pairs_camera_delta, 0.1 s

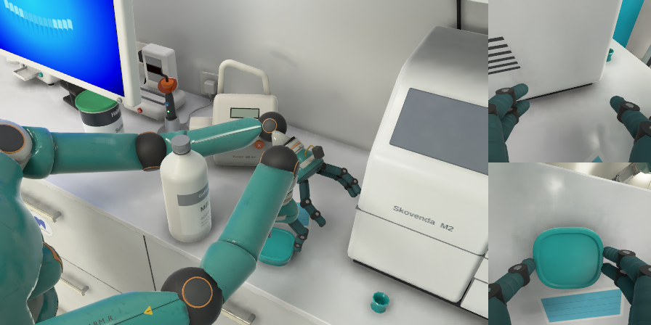R 67 173 993, 1 72 69, -96 -19 21, 83, tips 0 -52 145, 12 49 146, -12 48 146. L 212 95 1022, 63 76 -14, -72 52 -46, 104, tips 0 61 146, 12 -60 147, -12 -60 147. Camera 801, 0 -77 -63

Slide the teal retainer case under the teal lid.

R: position x=+0 y=+3 z=+1 rotation rx=-3.0 ry=-0.3 rz=+0.4 grip=-15 thumb thumb_x=+0 thumb_y=+34 thumb_z=-5 index index_x=+0 index_y=-28 index_z=-3 middle middle_x=+0 middle_y=-28 middle_z=-3 | L: position x=+0 y=+0 z=+0 grip=+1 thumb thumb_x=+0 thumb_y=+0 thumb_z=+0 index index_x=+0 index_y=+0 index_z=+0 middle middle_x=+0 middle_y=+0 middle_z=+0
